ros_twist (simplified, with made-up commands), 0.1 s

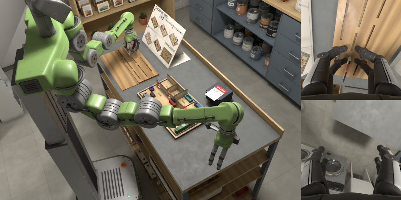R 624 -464 299, 0 0 -100, 76 64 0, 126, tips 18 -74 147, 18 74 147, -18 74 147, -18 -74 147. L 403 626 100, 0 -1 -100, -88 -48 0, 16, tips 19 16 147, 18 -16 147, -18 -16 147, -18 16 147. Base. Camera 281 -1066 1353, 8 68 -73, 97 -22 -10

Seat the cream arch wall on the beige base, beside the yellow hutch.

right_twist: {linear: {x: 0.000, y: 0.005, z: 0.002}, angular: {x: 0.00, y: 0.00, z: 0.00}}
right_gripper: {position: 0.126}
right_thumb: {thumb_x: 0.000, thumb_y: 0.000, thumb_z: 0.000}
right_index: {index_x: 0.000, index_y: 0.000, index_z: 0.000}
right_middle: {middle_x: 0.000, middle_y: 0.000, middle_z: 0.000}
right_ring: {ring_x: 0.000, ring_y: 0.000, ring_z: 0.000}
left_twist: {linear: {x: -0.073, y: 0.170, z: -0.023}, angular: {x: 0.00, y: 0.00, z: -0.56}}
left_gripper: {position: 0.016}
left_thumb: {thumb_x: 0.000, thumb_y: 0.000, thumb_z: 0.000}
left_index: {index_x: 0.000, index_y: 0.000, index_z: 0.000}
left_middle: {middle_x: 0.000, middle_y: 0.000, middle_z: 0.000}
left_ring: {ring_x: 0.000, ring_y: 0.000, ring_z: 0.000}
cmd_vel: {linear: {x: 0.000, y: 0.000}, angular: {z: 0.00}}
